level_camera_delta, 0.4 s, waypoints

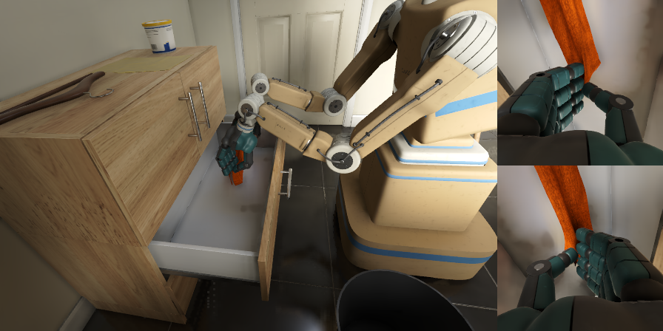R -72 570 1001, -34 94 7, -86 -34 38, 0, tips 0 -17 180, 43 3 183, 14 3 183, -14 3 183, -43 3 183. L -110 565 775, -35 93 7, 86 35 -37, 0, tips 0 17 180, 43 -3 183, 14 -3 183, -14 -3 183, -43 -3 183. Camera 993, -5 59 80, 100 8 0

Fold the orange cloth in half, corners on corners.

R468483496504499518500t500512495i500496498m500496498r500496498l500496498 L467485496504499518500t500489496i500505498m500505498r500505498l500504498
